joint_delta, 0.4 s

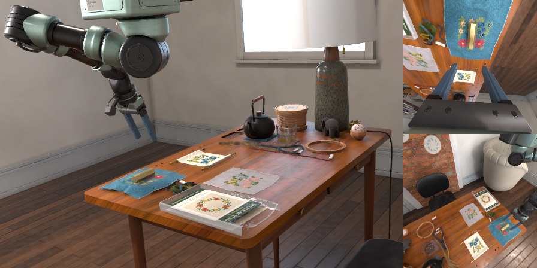R joints -120 108 111 127 -91 -40 -4, 300 281 888, 38 0 -92, 0 100 0, 60. Torso joints 548. Camera -685 -755 1254, 75 61 -25, 62 -78 -8

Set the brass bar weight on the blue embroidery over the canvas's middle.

done
